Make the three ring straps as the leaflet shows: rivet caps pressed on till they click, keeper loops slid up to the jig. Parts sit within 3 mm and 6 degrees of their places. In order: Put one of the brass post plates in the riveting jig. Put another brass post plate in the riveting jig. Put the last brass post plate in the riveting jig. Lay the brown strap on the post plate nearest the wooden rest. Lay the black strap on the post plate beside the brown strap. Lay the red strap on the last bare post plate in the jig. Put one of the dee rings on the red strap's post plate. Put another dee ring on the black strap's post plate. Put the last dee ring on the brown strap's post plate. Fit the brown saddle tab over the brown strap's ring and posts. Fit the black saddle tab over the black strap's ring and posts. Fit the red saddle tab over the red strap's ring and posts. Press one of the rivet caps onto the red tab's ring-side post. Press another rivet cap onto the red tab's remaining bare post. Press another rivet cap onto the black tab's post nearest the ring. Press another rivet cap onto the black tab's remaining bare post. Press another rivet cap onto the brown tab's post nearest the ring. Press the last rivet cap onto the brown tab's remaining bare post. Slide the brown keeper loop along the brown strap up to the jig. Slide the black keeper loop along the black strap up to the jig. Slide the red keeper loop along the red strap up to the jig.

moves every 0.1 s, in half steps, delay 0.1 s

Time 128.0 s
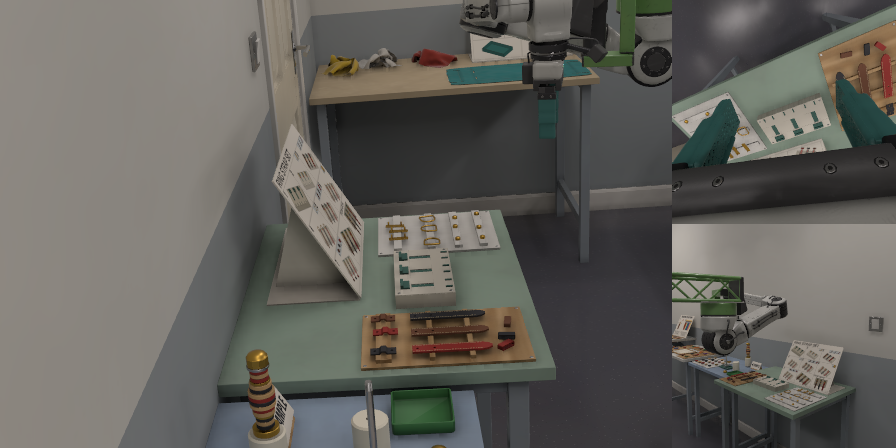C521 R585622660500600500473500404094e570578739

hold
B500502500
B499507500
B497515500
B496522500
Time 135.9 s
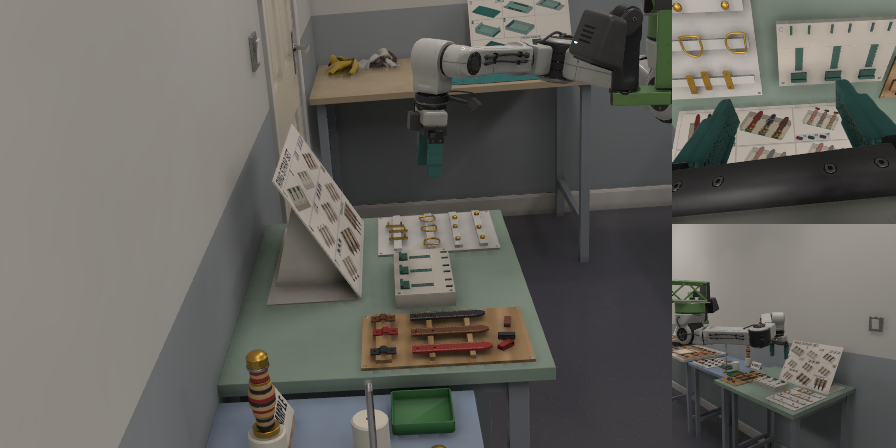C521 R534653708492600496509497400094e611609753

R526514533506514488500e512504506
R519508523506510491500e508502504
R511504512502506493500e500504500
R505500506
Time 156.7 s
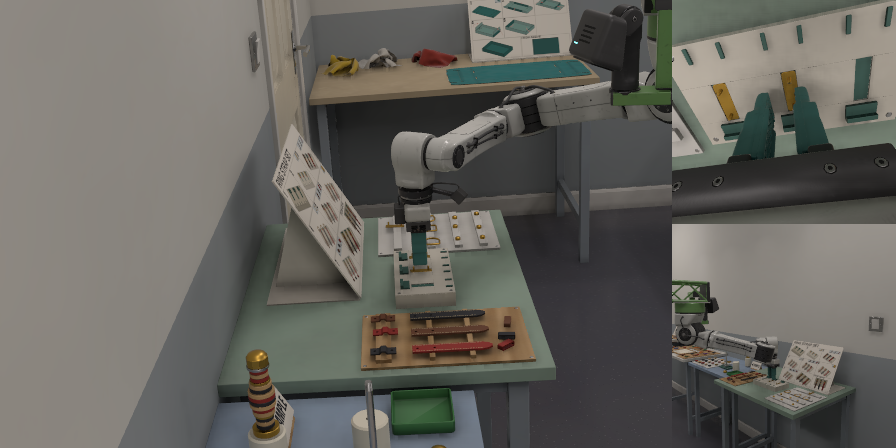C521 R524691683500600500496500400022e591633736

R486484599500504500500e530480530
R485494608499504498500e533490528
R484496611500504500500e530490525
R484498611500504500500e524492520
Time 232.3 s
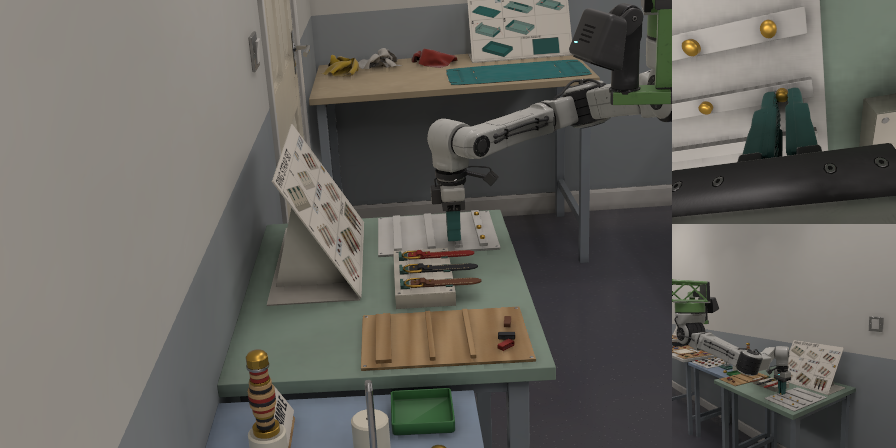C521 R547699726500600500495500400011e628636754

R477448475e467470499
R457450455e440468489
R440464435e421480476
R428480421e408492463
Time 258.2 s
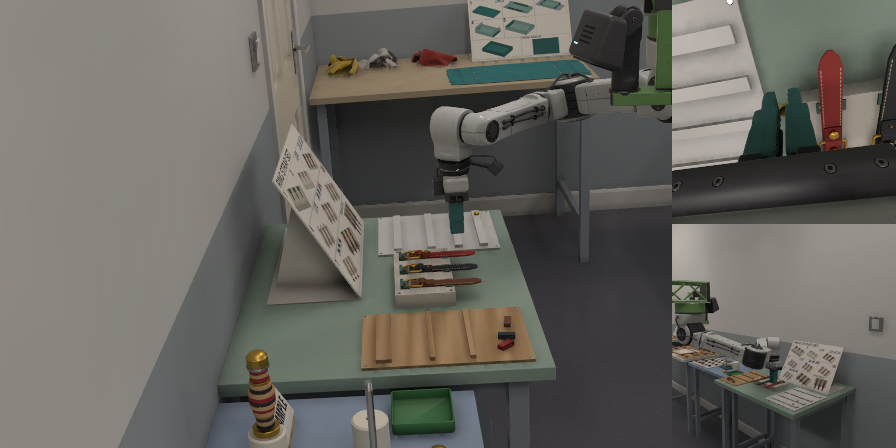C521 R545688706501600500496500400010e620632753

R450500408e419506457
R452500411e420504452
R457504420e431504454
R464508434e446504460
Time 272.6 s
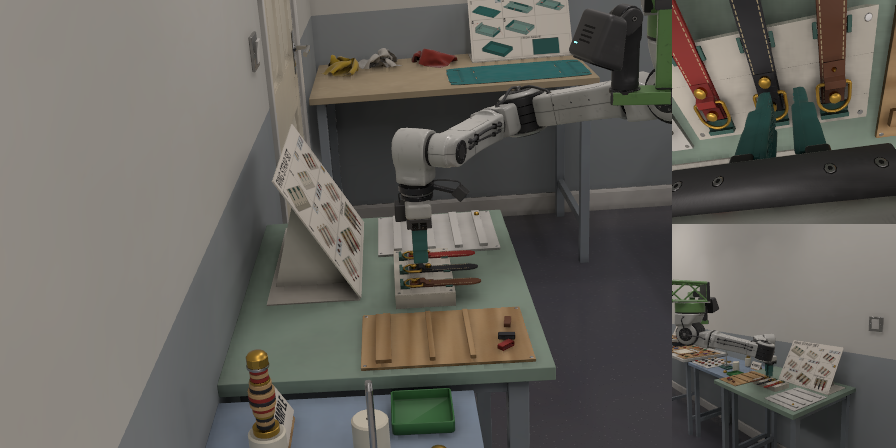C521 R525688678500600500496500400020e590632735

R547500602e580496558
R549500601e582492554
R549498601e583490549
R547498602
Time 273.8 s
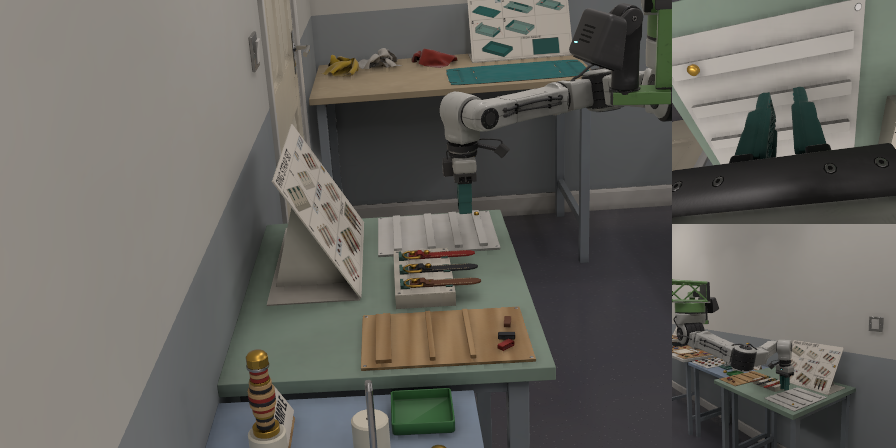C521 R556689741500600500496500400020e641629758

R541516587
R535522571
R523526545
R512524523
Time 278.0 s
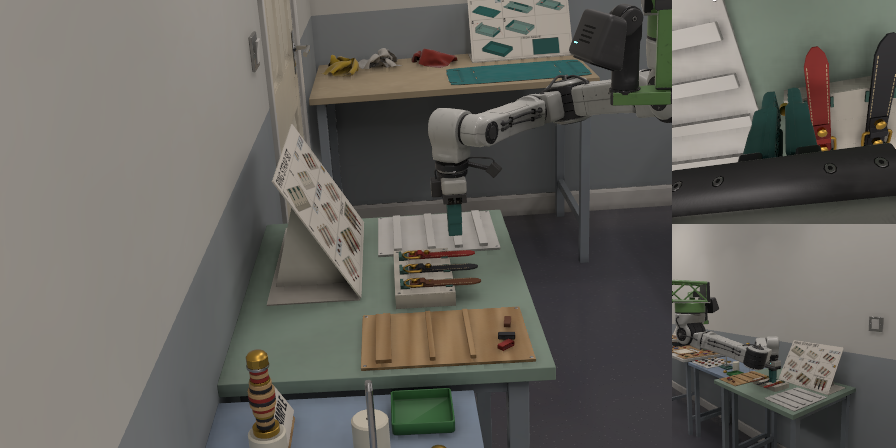C521 R544688703500600500496500400010e615633751

R466500399e420504452
R464500400e421504446
R464498400
R468500405
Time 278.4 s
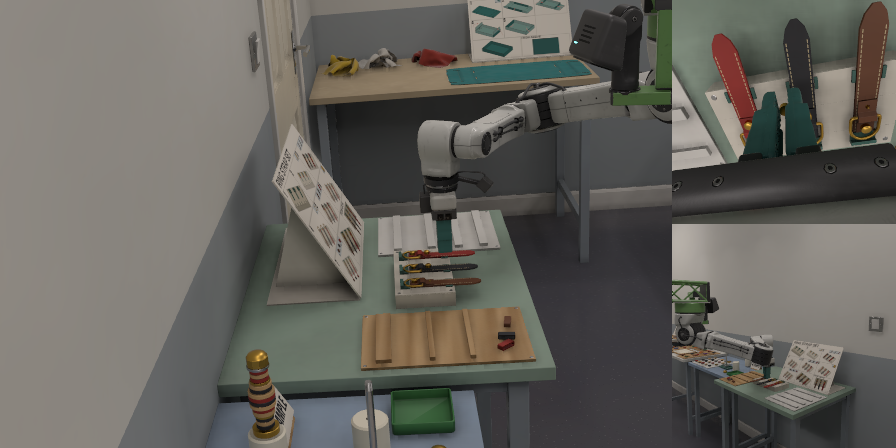C521 R536688681500600500496500400010e598634741

R471506417
R478510439
R487514462
R494512482
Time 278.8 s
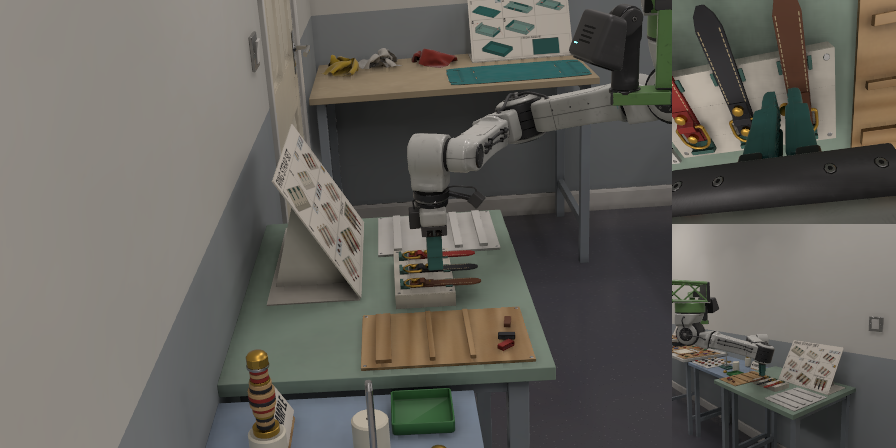C521 R530689664500600500496500400010e585635730

R498508494
hold
hold
hold
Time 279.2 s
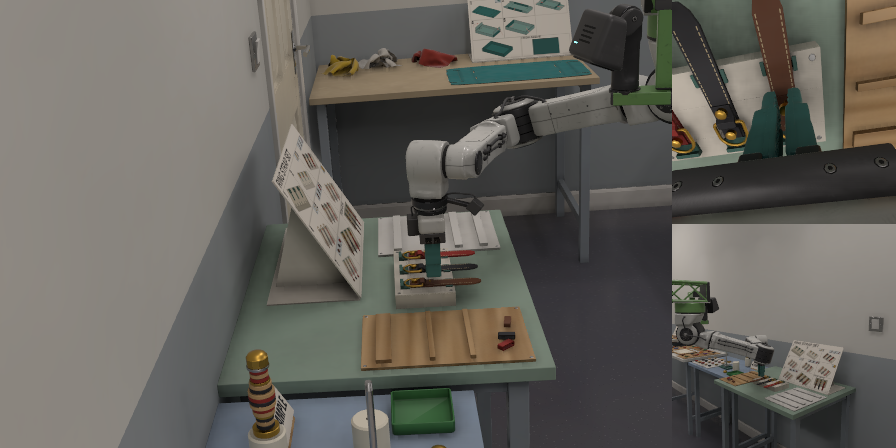C521 R529691662500600500496500400010e584636728

hold
hold
R501498502
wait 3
R500506500
R500514500
R500518500e502506499
R500516500e500500500
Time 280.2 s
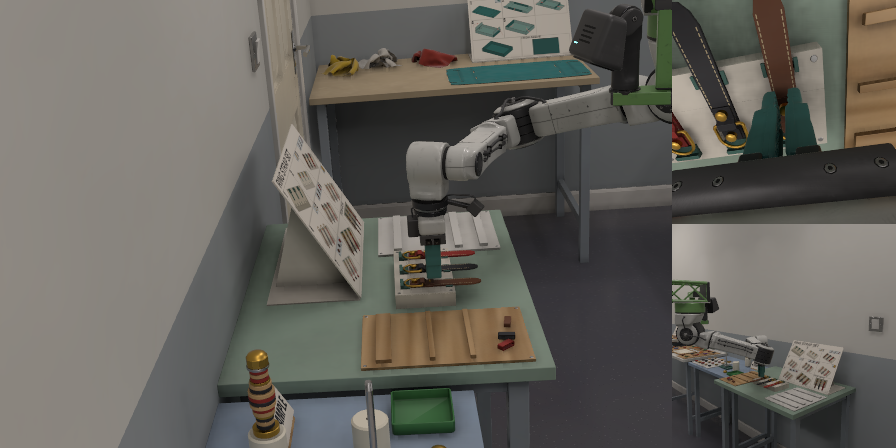C521 R529692662500600500496500400010e585637728

R500512500
R500514500
R500514500
hold
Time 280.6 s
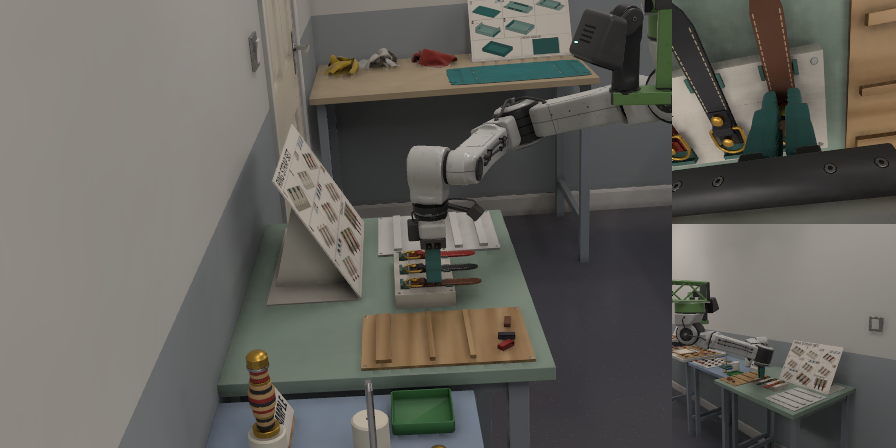C521 R529694662500600500496500400010e585637728

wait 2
R501506502
R501498502
R501496502
hold
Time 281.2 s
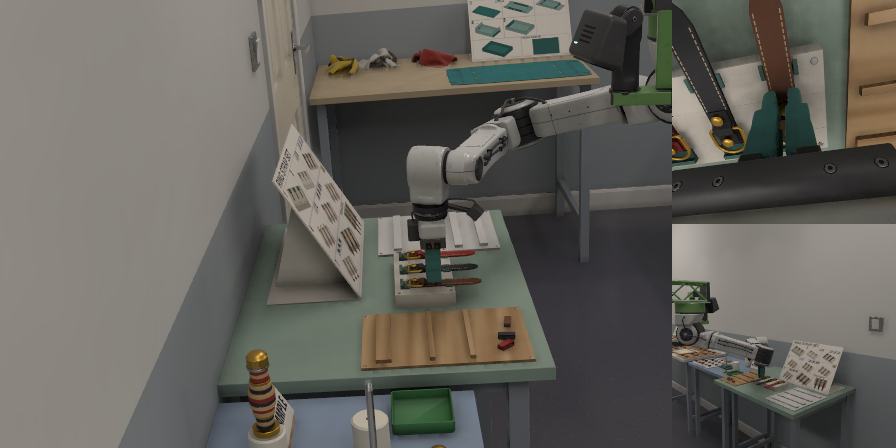C521 R529694662500600500496500400010e585637728

hold
hold
hold
R500500500500502500510
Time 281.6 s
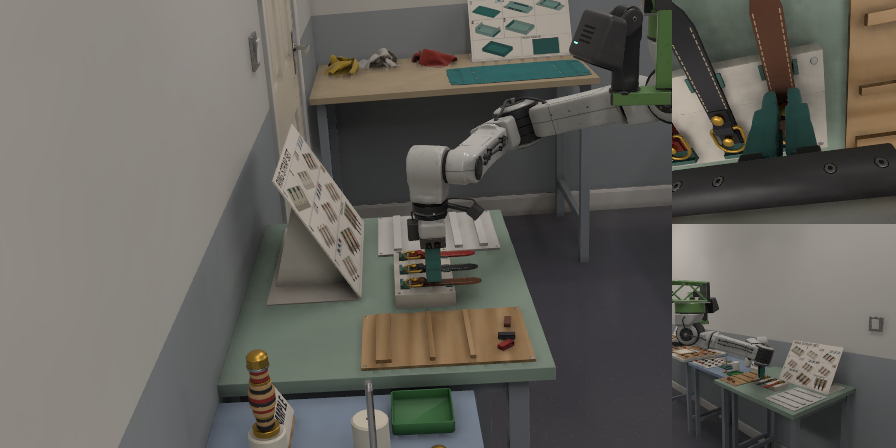C521 R529694662500600500496500400010e584637728

hold
R501502502
hold
R500500500
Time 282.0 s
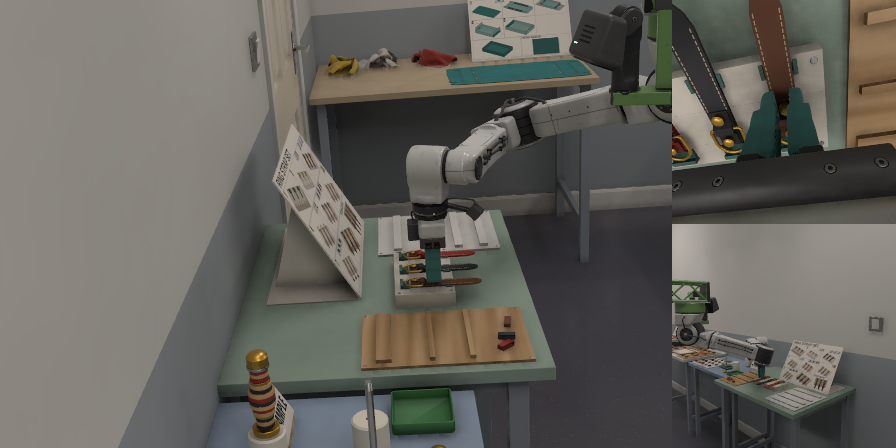C521 R529694662500600500495500400017e585637728

hold
hold
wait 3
R502488499500498500518
R505476496
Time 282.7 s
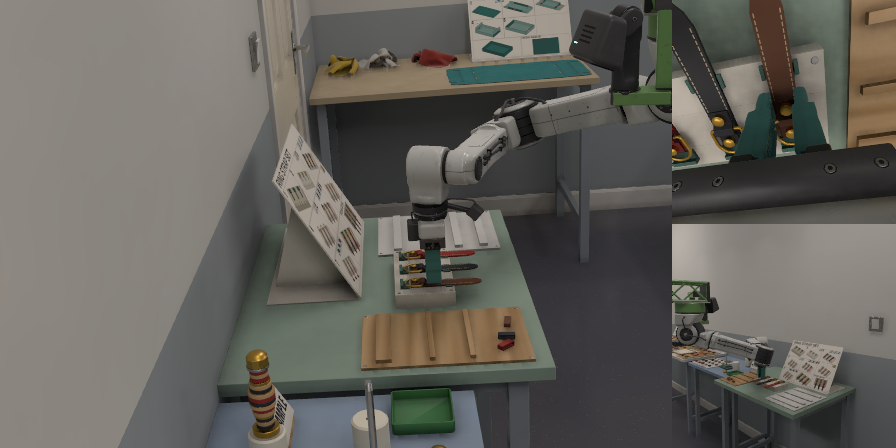C521 R529694662500600500495500400020e585637728

R517472480500502500500
R535478460500506500500
R554486441500508500500
R566494427500510500500e484512475
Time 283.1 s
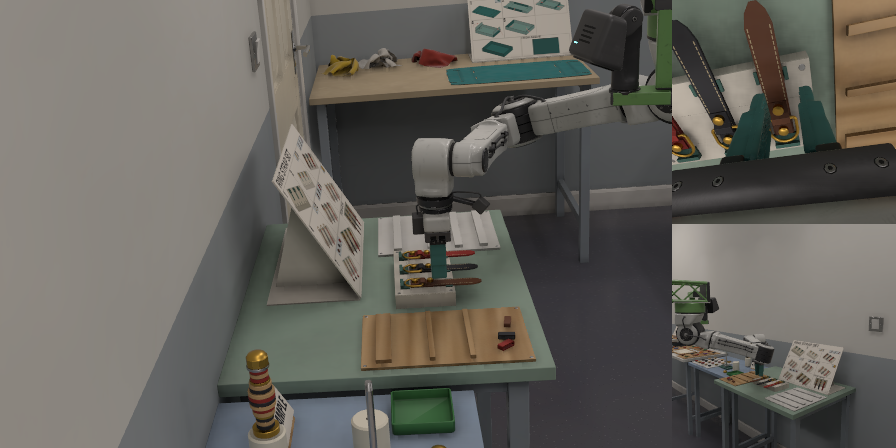C521 R533689658500600500494500400035e584636727

R571498421500512500500e479512468
R573500420500512500500e474508462
R572504422500512500500e467486462
R571510424500512500500e467488458
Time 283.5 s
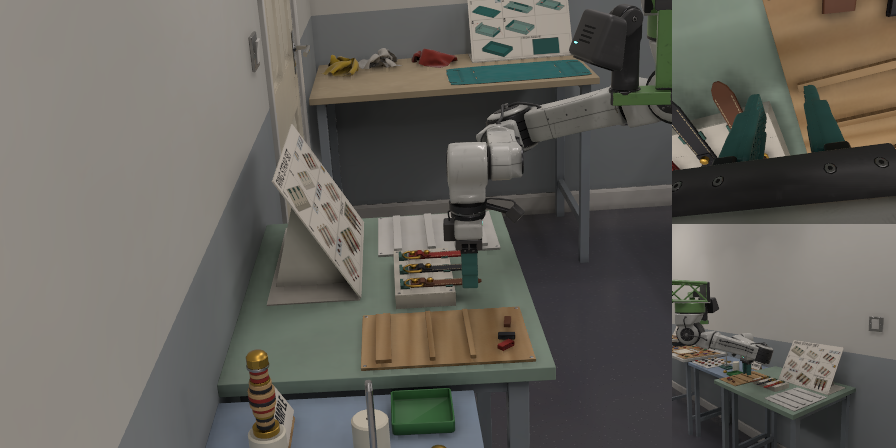C521 R547688642499600500486500401038e579639721

R560516434499510498500e475508456
R550524446499508498500
R531526468
R517524483
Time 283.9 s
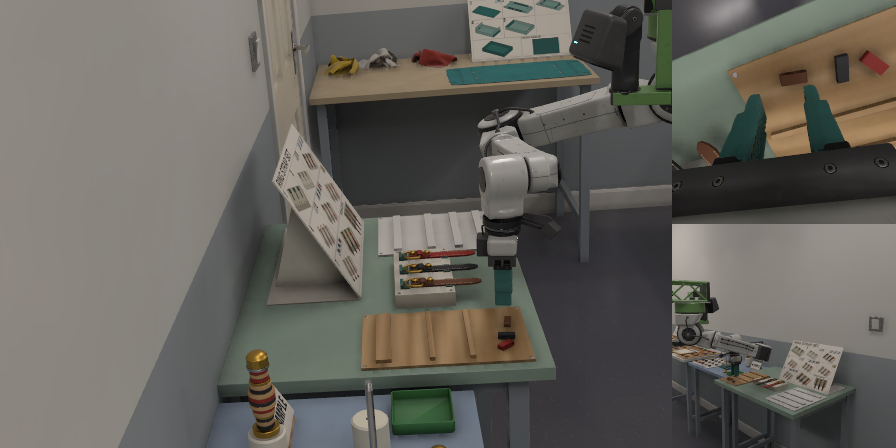C521 R559692628500600500478500402038e574639713

hold
R502504499
hold
hold
R500508500
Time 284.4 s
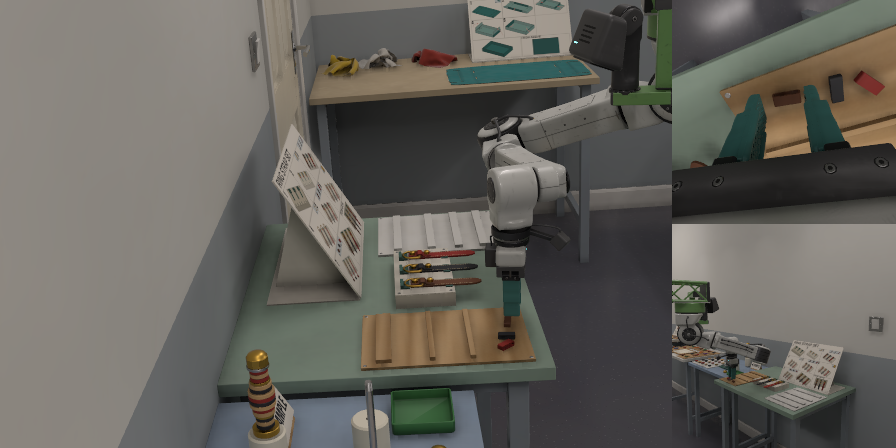C521 R561695626500600500478500402038e574642711

R500518500
R499526498
R500528500
R500522500
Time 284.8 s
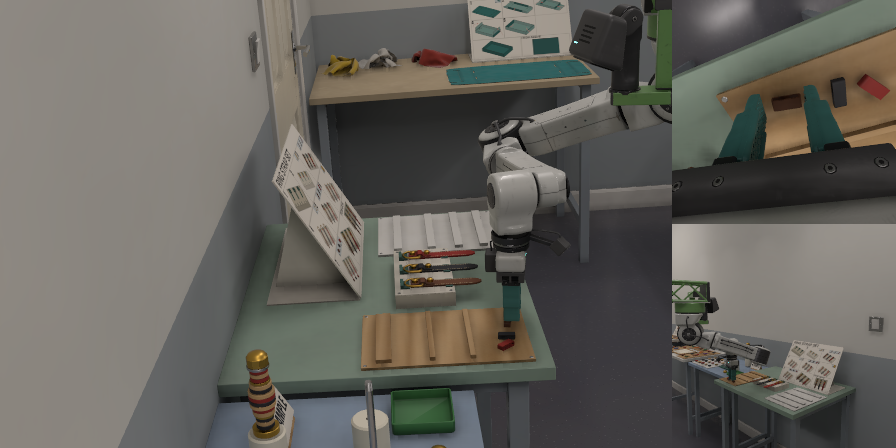C521 R561698626500600500478500402038e575644710

R500512500
R500506500
hold
hold
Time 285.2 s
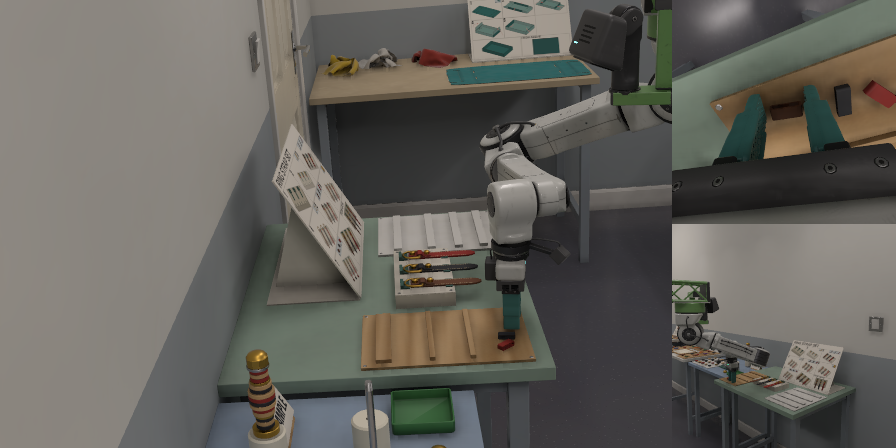C521 R561702626500600500478500402038e575645710

hold
R500498500500500500487
hold
hold
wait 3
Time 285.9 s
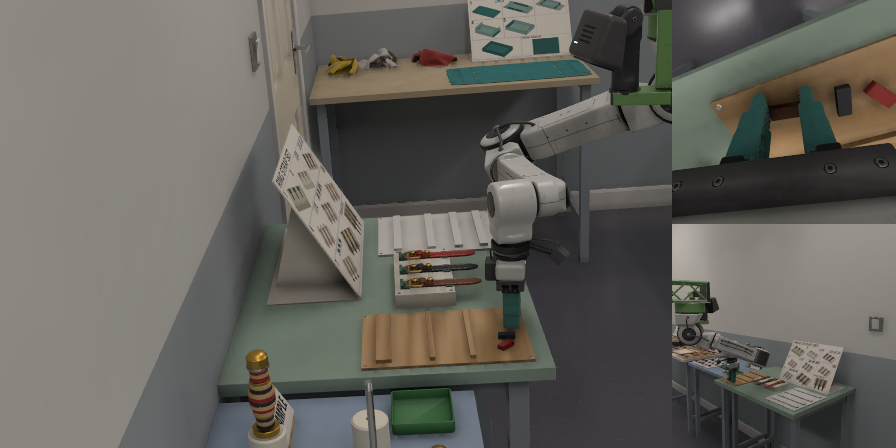C521 R561702626500600500478500402030e575645710

R500494500
R500480500
R499464508e493476508
R498452524500498500500e498466521
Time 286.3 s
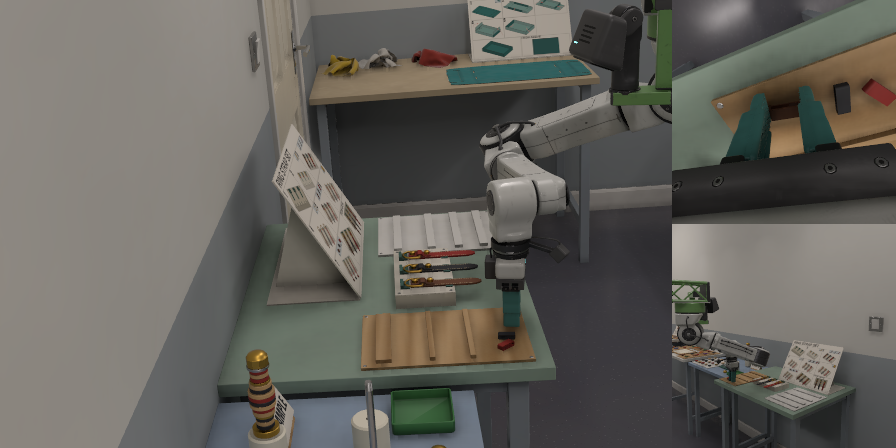C521 R561700626500600500478500402030e575645710

R495452551500494500500e513464545
R492464580500488500500e534468570
R489482600502484499500e551474587
R486496607502484499500e563482586
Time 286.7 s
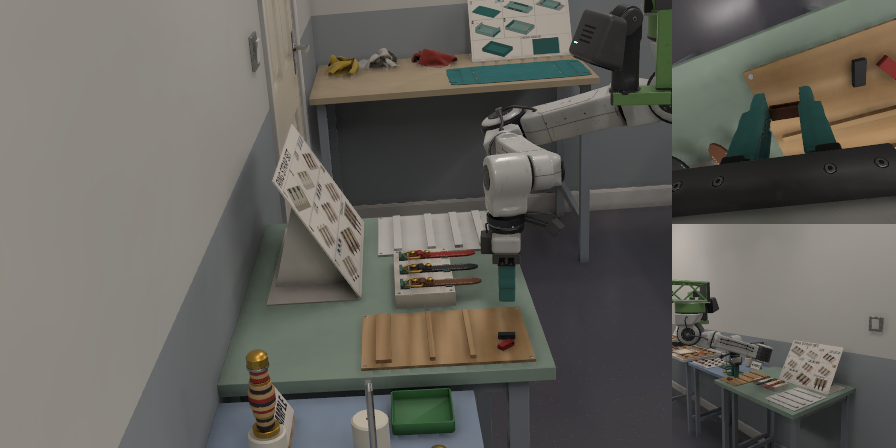C521 R560691636499600500482500402030e578638720

R490508599502486499500e564486577
R492518588500488500500
R493524562500490500500
R496526535
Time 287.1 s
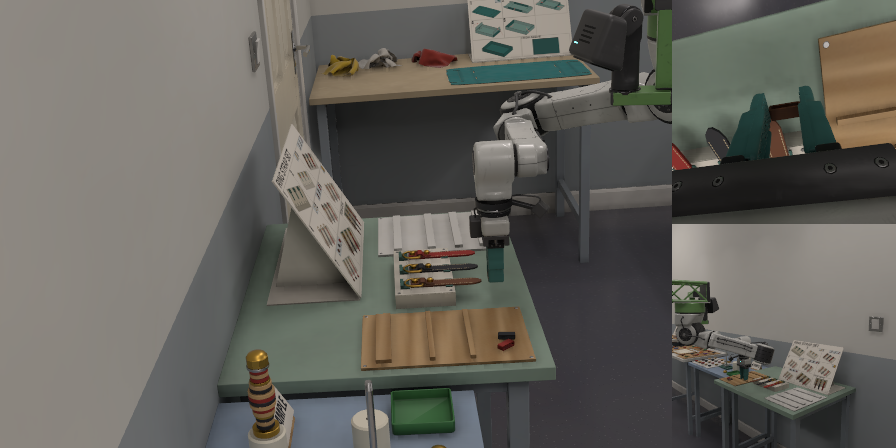C521 R558692656500600500493500400030e591635736

R498520514
hold
hold
hold
